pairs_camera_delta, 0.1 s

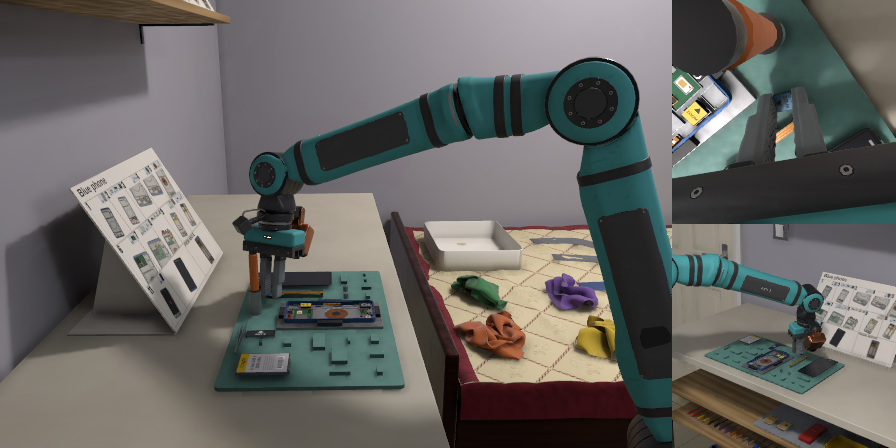R -125 128 1119, -7 99 13, -90 -12 42, 15. Base. Camera 1274, -1 -96 -29

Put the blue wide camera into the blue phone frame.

position x=-8 y=-10 z=+5 rotation rx=+0.6 ry=+0.9 rz=+0.5 grip=-2 | base forward=+0 left=+0 turn_left=+0.0
